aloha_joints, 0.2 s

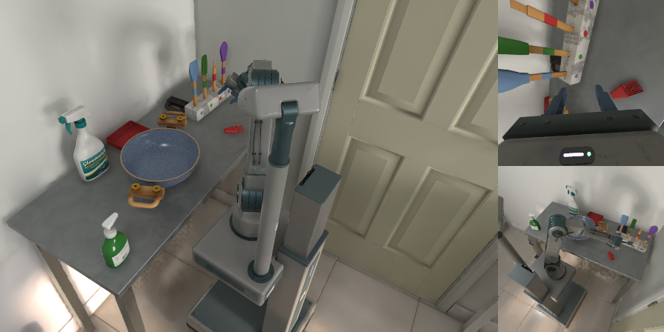R joints 56 9 0 111 47 47 -15, 433 -346 157, 63 2 -78, -73 -32 -60, 55. Torso joints 510. Base. Camera -353 765 1108, 36 -61 -71, -83 -56 6
[0.978, 0.164, -0.005, 1.943, 0.825, 0.816, -0.259, 0.50, 0.510, 0.000, 0.000, 0.000]

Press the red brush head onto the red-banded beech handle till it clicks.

[0.872, 0.192, -0.072, 1.946, 0.553, 0.814, 0.267, 0.50, 0.510, 0.000, 0.000, 0.000]
